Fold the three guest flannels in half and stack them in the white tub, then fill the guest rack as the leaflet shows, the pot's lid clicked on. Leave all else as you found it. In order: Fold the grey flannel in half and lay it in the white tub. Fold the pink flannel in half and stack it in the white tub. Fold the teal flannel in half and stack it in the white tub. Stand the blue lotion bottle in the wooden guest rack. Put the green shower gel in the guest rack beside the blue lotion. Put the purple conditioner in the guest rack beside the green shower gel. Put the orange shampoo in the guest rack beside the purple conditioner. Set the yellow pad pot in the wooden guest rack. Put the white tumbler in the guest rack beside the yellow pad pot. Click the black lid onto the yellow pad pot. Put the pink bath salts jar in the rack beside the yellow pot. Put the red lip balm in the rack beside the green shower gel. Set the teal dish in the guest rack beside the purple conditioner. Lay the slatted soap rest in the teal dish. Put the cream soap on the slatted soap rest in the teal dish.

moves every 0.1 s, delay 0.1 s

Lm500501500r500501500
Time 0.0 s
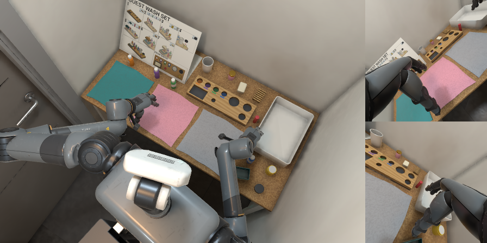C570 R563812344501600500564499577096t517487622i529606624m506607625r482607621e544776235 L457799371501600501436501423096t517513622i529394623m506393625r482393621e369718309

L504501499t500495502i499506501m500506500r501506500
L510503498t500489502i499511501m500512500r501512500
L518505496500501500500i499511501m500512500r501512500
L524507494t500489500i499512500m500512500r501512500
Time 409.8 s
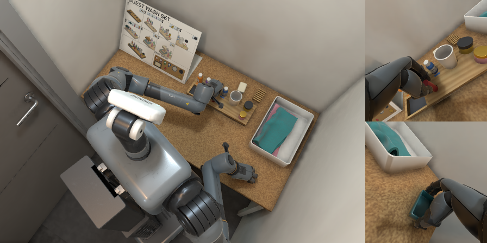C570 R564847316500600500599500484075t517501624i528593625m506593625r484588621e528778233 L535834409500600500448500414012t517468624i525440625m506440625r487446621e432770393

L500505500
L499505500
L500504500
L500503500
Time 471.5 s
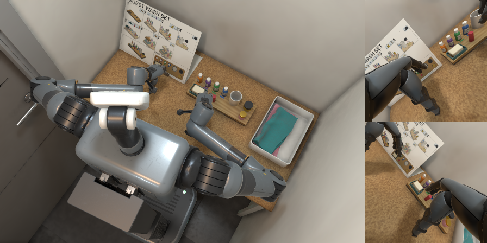C570 R515812382500600500520500598096t517487622i529604624m506607625r482607621e571763288 L466818418501600500443500418096t517513622i529394623m506393625r482393621e367753372

hold
hold
hold
hold
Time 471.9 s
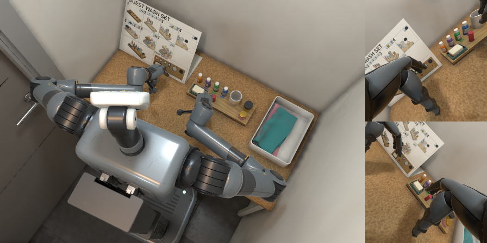C570 R515812381500600500519500598096t517487622i529604624m506607625r482607621e571763288 L466818418501600500443500418096t517513622i529394623m506393625r482393621e367753372

hold
hold
hold
hold
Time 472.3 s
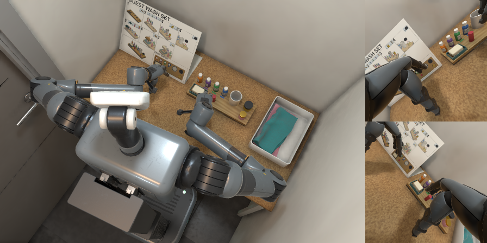C570 R515812382500600500519500598096t517487622i529604624m506607625r482607621e571763288 L466818418500600500443500418096t517513622i529394623m506393625r482393621e367753372

done
